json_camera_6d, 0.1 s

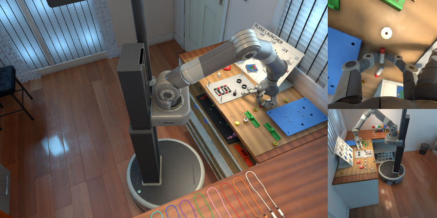R 606 -36 1473, 5 65 75, -67 -54 51, 20, tips 0 -22 176, 30 126 155, 0 21 178, -30 125 157. Base. Camera 1955, -5 -65 -76
{"arm": {"position": [0.606, -0.036, 1.473], "rotation": [-0.744, 0.529, -0.408, -0.666, -0.541, 0.514], "gripper": 0.020, "thumb": [0.000, -0.022, 0.176], "index": [0.030, 0.126, 0.155], "middle": [0.000, 0.021, 0.178], "ring": [-0.030, 0.125, 0.157]}, "base": [0.000, 0.000, 0.000]}

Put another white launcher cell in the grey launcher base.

{"arm": {"position": [0.608, -0.034, 1.472], "rotation": [-0.744, 0.530, -0.407, -0.666, -0.540, 0.515], "gripper": 0.020, "thumb": [0.000, -0.022, 0.175], "index": [0.030, 0.126, 0.155], "middle": [0.000, 0.020, 0.178], "ring": [-0.030, 0.128, 0.154]}, "base": [0.000, 0.000, 0.000]}
